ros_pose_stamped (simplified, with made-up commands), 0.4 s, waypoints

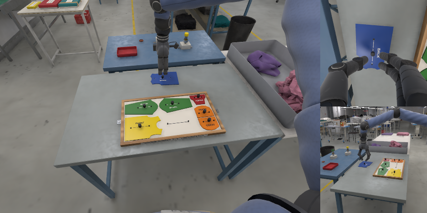R 879 -138 71, -1 0 -100, -100 8 1, 28, tips 0 -26 176, 15 24 178, -15 24 178. Base. Camera 135 -16 606, 65 -9 -76, -15 -99 0
pose: {position: {x: 0.8790, y: -0.1380, z: 0.0714}, orientation: {x: 0.679, y: -0.734, z: -0.005, w: 0.001}}
gripper: {position: 0.0283}
thumb: {thumb_x: 0.0000, thumb_y: -0.0264, thumb_z: 0.1763}
index: {index_x: 0.0152, index_y: 0.0244, index_z: 0.1782}
middle: {middle_x: -0.0152, middle_y: 0.0245, middle_z: 0.1778}
base: {forward: 0.0000, left: 0.0000, turn_left: 0.000}

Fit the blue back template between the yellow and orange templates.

pose: {position: {x: 0.8859, y: -0.1422, z: 0.0597}, orientation: {x: 0.676, y: -0.737, z: -0.001, w: 0.002}}
gripper: {position: 0.0284}
thumb: {thumb_x: 0.0000, thumb_y: -0.0265, thumb_z: 0.1762}
index: {index_x: 0.0152, index_y: 0.0245, index_z: 0.1781}
middle: {middle_x: -0.0152, middle_y: 0.0246, middle_z: 0.1778}
